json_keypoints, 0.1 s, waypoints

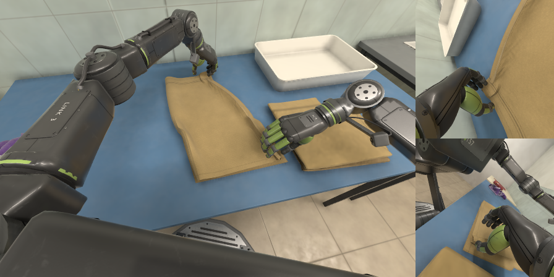R 365 -141 826, -13 30 -94, -42 85 33, 46, tips 15 16 124, 21 77 125, 4 77 125, -12 78 122, -28 79 109. L 708 143 821, 23 33 -92, -43 88 21, 47, tips 15 -16 124, 21 -77 125, 4 -78 125, -13 -78 122, -27 -80 110. Base. Head 10 55. Camera 94 11 1237, 56 10 -82, 17 -98 0
{"right": {"points": [380.3, -177.1, 938.8, 378.3, -168.5, 814.6, 350.8, -112.5, 836.5], "thumb": [15.1, 16.0, 124.0], "index": [21.1, 77.3, 125.2], "middle": [3.8, 77.0, 125.4], "ring": [-12.3, 77.7, 121.6], "little": [-27.9, 79.4, 109.2]}, "left": {"points": [680.5, 103.4, 930.7, 693.4, 172.4, 827.9, 721.7, 113.9, 813.7], "thumb": [15.0, -15.7, 124.4], "index": [21.0, -77.1, 125.2], "middle": [3.9, -77.5, 125.1], "ring": [-12.7, -78.1, 122.0], "little": [-27.2, -79.7, 109.7]}, "base": [0.0, 0.0, 0.000], "head": [0.174, 0.961]}

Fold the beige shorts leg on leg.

{"right": {"points": [376.5, -164.3, 949.9, 371.9, -153.3, 828.8, 355.6, -118.8, 839.0], "thumb": [15.1, 29.5, 124.0], "index": [21.1, 61.3, 125.1], "middle": [3.8, 60.4, 125.5], "ring": [-12.3, 61.1, 121.7], "little": [-28.0, 62.9, 109.2]}, "left": {"points": [681.5, 107.5, 942.1, 701.2, 158.4, 833.5, 717.9, 123.7, 827.3], "thumb": [15.0, -30.2, 124.4], "index": [21.0, -61.2, 125.1], "middle": [3.9, -60.9, 125.1], "ring": [-12.7, -60.5, 122.0], "little": [-27.3, -65.7, 109.6]}, "base": [0.1, -0.2, 0.000], "head": [0.165, 0.960]}
